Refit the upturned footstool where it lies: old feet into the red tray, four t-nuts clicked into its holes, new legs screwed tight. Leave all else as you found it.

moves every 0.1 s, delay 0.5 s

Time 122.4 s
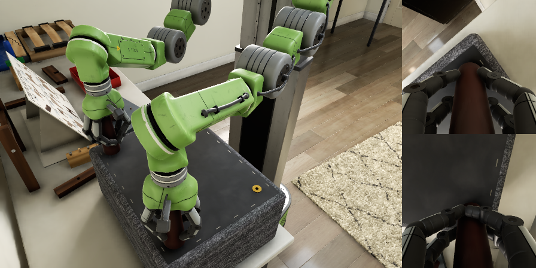C539 R440629401500600500427500431000t519488643i518502640m482526647r482481646e474592466 L487629335500600502400500508021t523517645i518481646m482489645r482514644e533577395

R500499501i500487493
Rt500506497
Ri500487493
Rt500507497
R500499501500500500500i500486493
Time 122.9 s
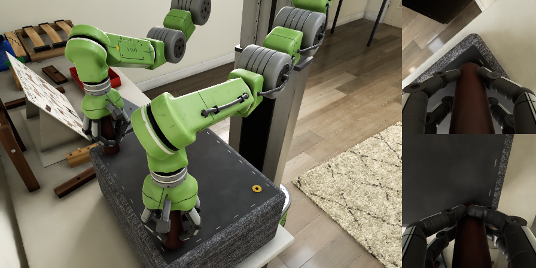C539 R440629401500600500427500432000t519493641i518505641m482524647r482479647e474592466 L487629335500600502400500508021t523517645i518481646m482489645r482514644e533577395

hold
Ri500487493
Rt500506497 Li500529486r500482492
hold
Rt500502498i500492495m500471488r500527488
Rt500491502i500506501m500485495r500513495
Rt500481504i500520505m500499499r500498499
Rt500481505i500524506m500502500r500494500
Ri500523505m500502499r500494500
Ri500510501
Rt500499500i500502500r500499500
Ri500498500
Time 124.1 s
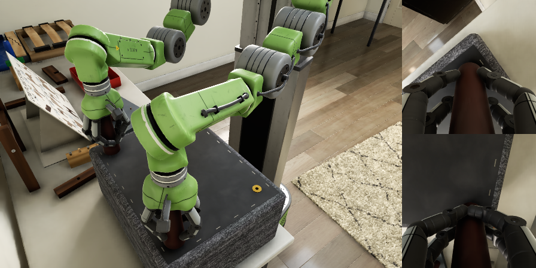C539 R440629401500600500427500432002t519488643i518506641m482525647r482479647e474591465 L487629335500600502400500508021t523517645i518481646m482489645r482514644e533577395

R497500503t499501500m500499500
R494500505r500502500
R494500504t500505500i500494500m500495500r500505500
Rt500505500r500505500
Rt500505500i500494500m500495500r500505500
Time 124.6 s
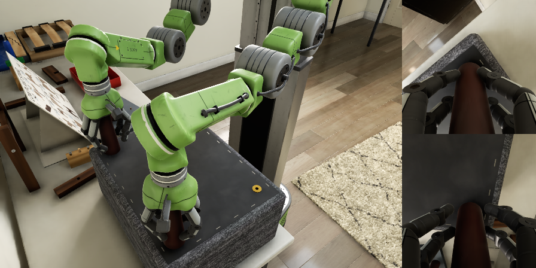C539 R440629401500600500427500432041t519472647i518529647m482527646r482473647e474591465 L487629335500600502400500508021t523517645i518481646m482489645r482514644e533577395

R500499501t500505500i500494500m500495500r500505500
Rt500500499i500494500m500495500r500505500
Rt500499500i500494500m500495500r500502500
Ri500499499m500495500r500500499
Rt500501500i500496499m500499500r500504499
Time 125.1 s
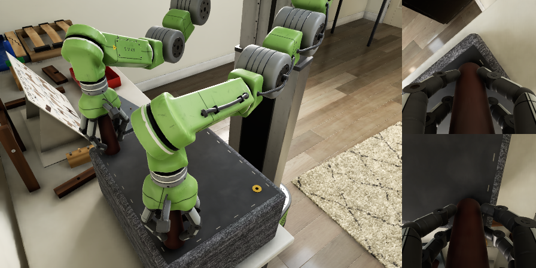C539 R438629402500600500427500432029t518477647i518522647m482523646r482478647e473592466 L487629335500600502400500508021t523517645i518481646m482489645r482514644e533577395

Rt500510497i500485495m500489496r500516495
Rt500518493i500474489m500478490r500526489
Rt500521491i500469484m500472486r500531485
Ri500469484
R500499501499508500500t499518493m500474487e499498499
R500499501500519499500i500470485
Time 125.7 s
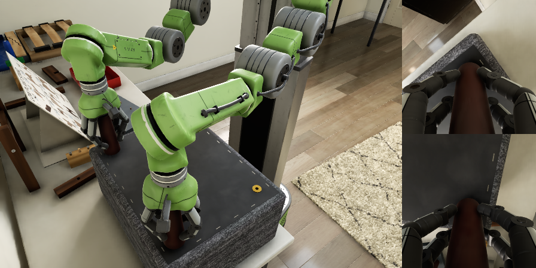C539 R438629402500600500427500432025t518478647i518519647m482517647r482481647e473591466 L487629335500600502400500508021t523517645i518481646m482489645r482514644e533577395

R500499501500525499500r500529486
R500499501500525500500 Lr500483493
R501499500500518500500t499520492m500478489r500526487
Rm500481490
Rt500522491m500483491r500523488
hold
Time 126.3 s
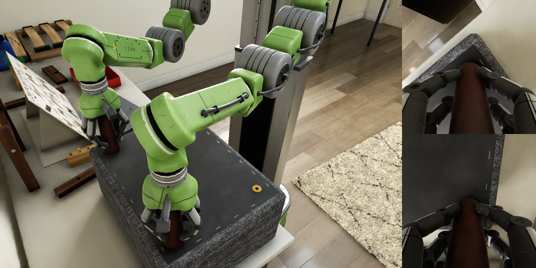C539 R438629402500600500417501445022t519480646i518517646m482514645r482484646e473591466 L487629335500600501400500508021t523517645i518481646m482489645r482514644e533577395

R502499499499503500500
R502499499499508500500
R502499498500514500500
R502499498500513500500m500485493
hold
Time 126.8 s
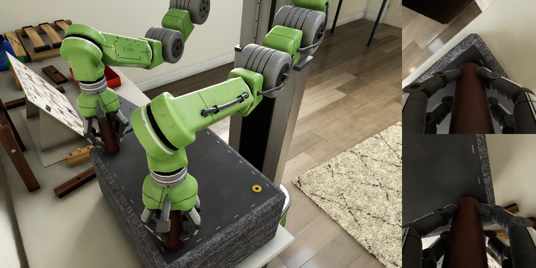C539 R438629402500600500408501460026t519477646i518518647m482510644r482486646e473592466 L487629335500600501400500508021t523517645i518480646m482489645r482514644e533577395

Rm500488495r500520489
hold
Rt499526489i500468484m501487494r501521488
R502499497500504500500t499533484i500459476m501477488r501531481
R502498497500507500500t499533483i501458474m501476486r501532479
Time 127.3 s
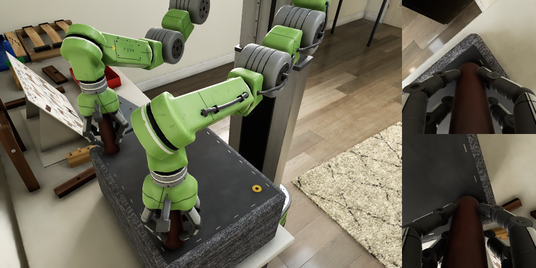C539 R438629403500600500404500472026t520476646i518518647m482509643r482488646e473593466 L487629335500600501400500508021t523517645i518480646m482489645r482514644e533576395

R502498497499512500500m501477487
R502498497499517500500t499532484i501457474m501477487
R502498497499515499500t499531485m500472481r500534477
R502498496
hold
hold
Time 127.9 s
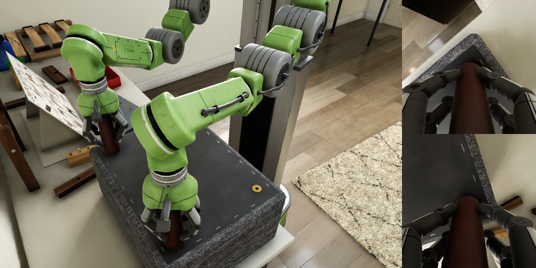C539 R438629403500600501402500478026t520477646i518519646m482507643r482489645e473593466 L487629335500600501400500508021t523517645i518481646m482489645r482514644e533576395

R502498495499497501500t499522492i500470486m500483490r500522487 L499500501500496500500t498487495i500520492m500514493r500489496
R502498495499493501500t500505499i500492498m500496498r500505498 L499500501500492500500t499497499i500505499m500503499r500497499
R502497495500494500500t500499500i500500501m500501500r500499500 L499499501t500501500i500499500m500499500r500501500
R501495495t500498500i500501500m500502500r500498500 L499498501t500501500i500499500m500498500r500502500
R502491496t499498500m500503501r500498500 L500494501501499500500t500501500i500499500m500498500r500503500
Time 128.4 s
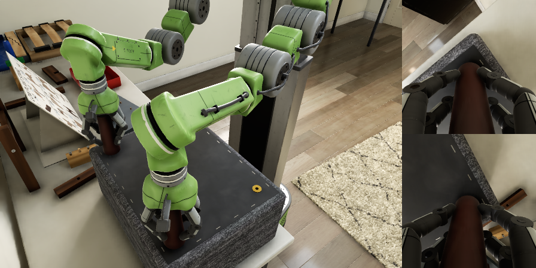C539 R438629403501600500401501490027t519476646i518519646m482504642r482491645e473593466 L487629335500600501400500508021t523517645i518480646m482489645r482514644e533576395

R502485496t499498500i500501500m500504501r500498500 L501488501t499502499i500500499m500499499r500503500
R503476497t499494500i500507500m500513502r500491500 L501478500t498507500i500496499m500491500r500509501
R503468497t499492500i500509500m500524503r500483500 L502472500t497509500i500492499m500483500r500512501
R502471499t500496500m500526502r500483499 L502471500t497507501i500493500m500485501r500511501
R502477501500498500500t500501500m500515502 L502474502500499500500t497504501i500497501m500492501r500507501
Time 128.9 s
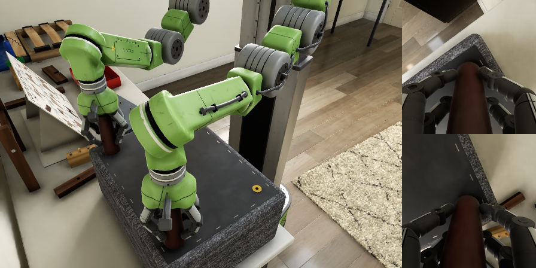C539 R437629403501600500401501483033t520472647i518521647m482505642r482488646e473592466 L486628335500600501400500501028t524520646i518476647m482486646r482515645e533576395

R501477503500488500500t500503500m500504501r500497500 L500469506500496500500
R499471504500474500500t500504500m500498501r500502501 L497462511500493500500
R496469509500460500500 L494467523500489499500i500501500
R494471515499450500500 L491477535500486499500
R491480523499445500500 L489491543500485499500
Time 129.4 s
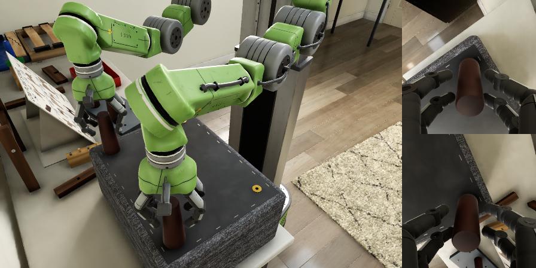C539 R438617401500600500402500482048t519466647i518530647m482532646r482468646e473582465 L486616335500600501400500500044t520529646i518469646m482470646r482528646e532570394

R489490529500444500500 L488500546501485500500
R487500531501444500500 L488508547501484500500
R487506530500444500500 L489512545501484499500
R489512529500444500500e501505519 L489517543501484499500
R491516527500444500500 L489519542501485499500
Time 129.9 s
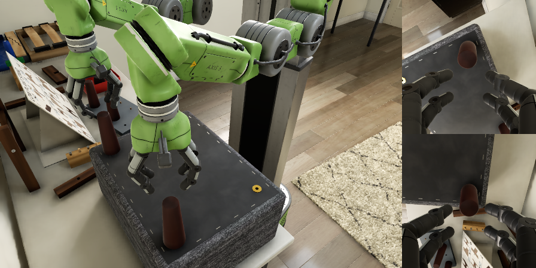C539 R435603407500600499439499421044t519470647i518530647m482530647r482470647e473568470 L483603347500600501402500480044t519530647i518470647m482470647r482529646e532566402

R493521524500444501500 L489520542501485500500
R494525520500444501500e501523510 L490518541500485500500e506500525
R497529516500444501500e501531507 L490519542500485500500e509492526
R499530513500444501500 L489519542500484500500
R500532510500444500500 L490520542501484500500
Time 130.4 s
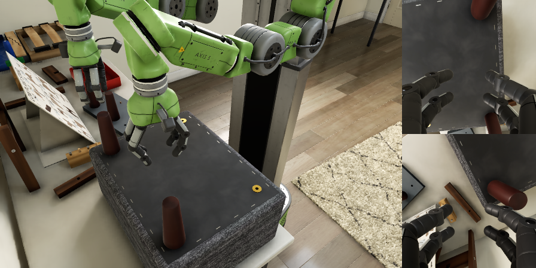C539 R429607422501600499534499406044t519470647i518530647m482530647r482470647e474567481 L476610370500600501412501453044t519530647i518470647m482470647r482529646e532574415

R500532507500444500500e503515506 L489519541501484500500e500513509
R500533506500445501500e503514506 L489519540501484500500
R500532506500444501500 L490519541500484500500
R501528507500444501500 L491516537500484500500
R501523506499446500500 L493514532500485500500
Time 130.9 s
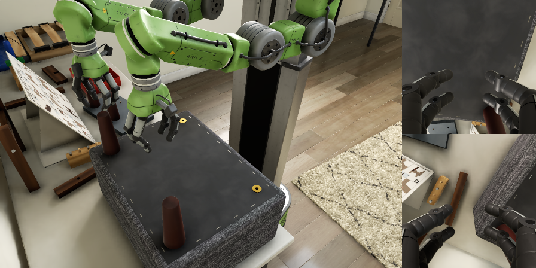C539 R427622430501600499598499479044t519470647i518530647m482530647r482470647e476577487 L471620392500600501428501431044t519530647i518470647m482470647r482529646e536578428

R501518504499455500500 L495511524501488500500
R501512503499466501500 L497507516501491500500
R501506501500481501500 L499503507500494500500
L501500502500498501500
R501499500500499500500
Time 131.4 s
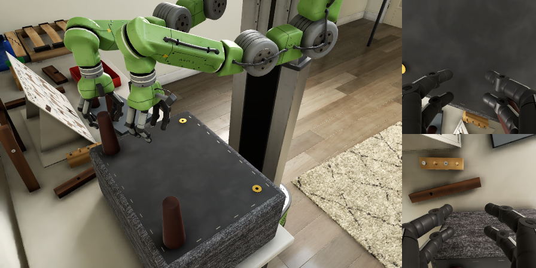C539 R427638433501600500571499571044t519470647i518530647m482530647r482470647e478582490 L465629411500600501450501413044t519530647i518470647m482470647r482529646e535586436

R502499501
L501500501
hold
hold
hold
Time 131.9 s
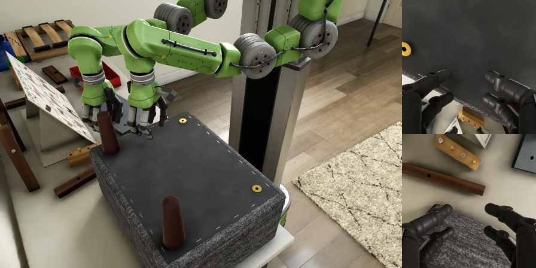C539 R427641433501600500545500589044t519470647i518530647m482530647r482470647e478583491 L464631415500600501458501409044t519530647i518470647m482470647r482529646e536588437

L501499499
R501499499
hold
hold
hold
B499497498
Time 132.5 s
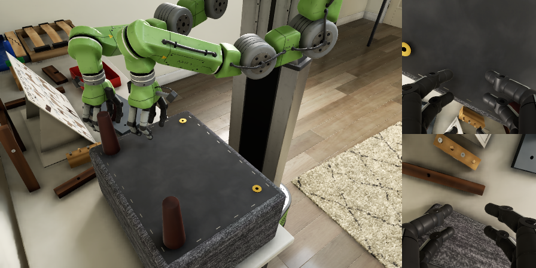C539 R427641434501600500545500589044t519470647i518530647m482530647r482470647e478583491 L464631416500600501458501409044t519530647i518470647m482470647r482529646e535588437

B496490493
B491479486
B486467478
R498500506 B482457472
B478449467
B476445463
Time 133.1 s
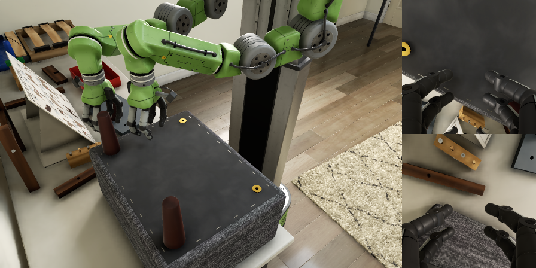C539 R426641435500600500545500589044t519470647i518530647m482530647r482470647e477583493 L463631417499600502457501410044t519530647i518470647m482470647r482529646e534588439

B475443461
B475443461
B476446464
B478451467
B482458472
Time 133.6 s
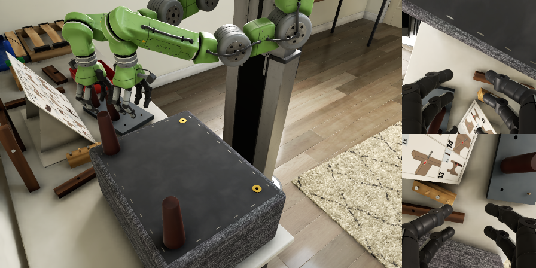C539 R409642471501600500554500584044t519470647i518530647m482530647r482470647e467583522 L444631449500600501448501414044t519530647i518470647m482470647r482529646e518588463

B486467477
B491478485
B496489493
hold
hold
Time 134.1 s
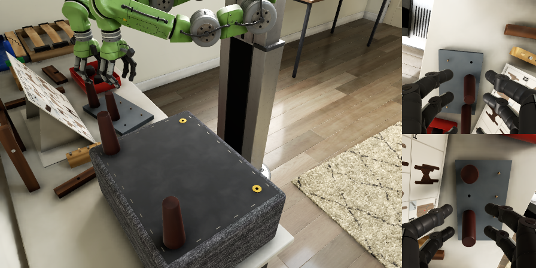C539 R395641516501600499565500576044t519470647i518530647m482530647r482470647e459583559 L427631490500600501438501422044t519530647i518470647m482470647r482529646e502588494

hold
hold
hold
hold
hold
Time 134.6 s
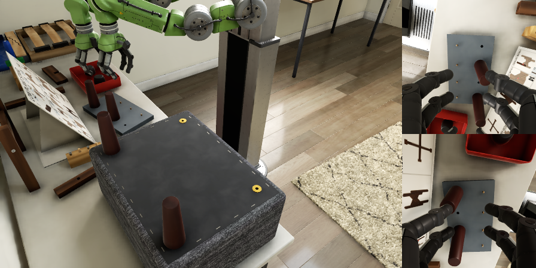C539 R392641525501600500567500575044t519470647i518530647m482530647r482470647e457583567 L424631498500600502436501423044t519530647i518470647m482470647r482529646e498588501

hold
hold
R496500495e493505495 L493506498
R491500492 L484514497
R486500489 L477520496
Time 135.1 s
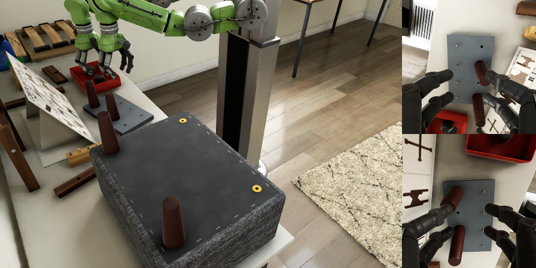C539 R392641526501600499567500575044t519470647i518530647m482530647r482470647e457583567 L423631499500600501436501423044t519530647i518470647m482470647r482529646e498588501

R484499487 L474519495499501501500
R488501489 L480518496
R493500492500499501500 L487511497
R498498496 L495505499
hold
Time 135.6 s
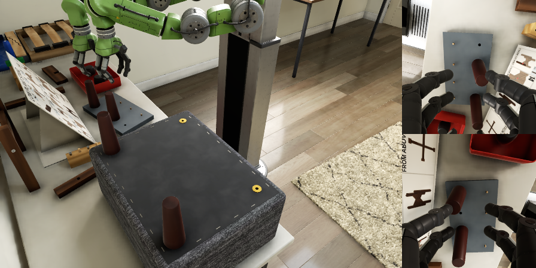C539 R389642522501600500567500575044t519470647i518530647m482530647r482470647e453584564 L418636497500600501436501423044t519530647i518470647m482470647r482529646e493590500

R502499501
L502499500500500500500
hold
hold
R501510500t500501500i500498500m500498500r500502500 L501510500i500501500m500501500
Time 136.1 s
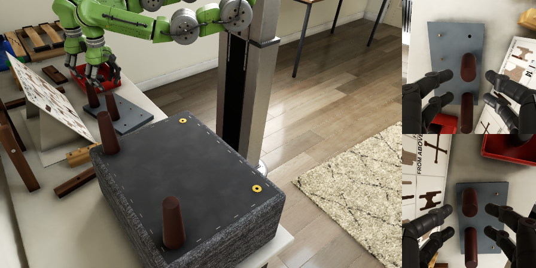C539 R384642519500600500566500575044t519470647i518530647m482530647r482470647e449583561 L411642496500600501435500424044t519530647i518470647m482470647r482529646e487590500

R501521501t500505499i500492498m500493498r500507498 L502522500t500495499i500507499m500507499r500494499
R501537501t500501500i500498500m500499500r500501500 L502538500t500499500i500501500m500502500r500499500
R500546500i500501500m500501500 L501547500
R501548500 L501548500
R501542500r500499500 L501542500i500499500
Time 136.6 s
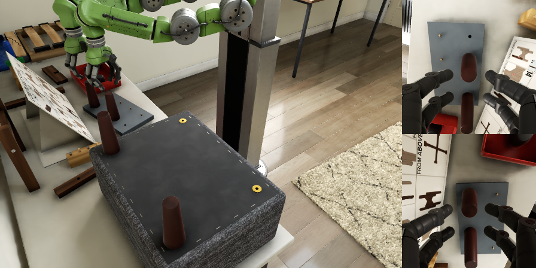C539 R384644519500600500566500575044t519470647i518530647m482530647r482470647e449584561 L411643496500600501435500424044t519530647i518470647m482470647r482529646e487591500

R501531500 L502532500m500499500
R502520500 L502522500e499500500
R502509500 L502510500e498497500
Le499498500
hold
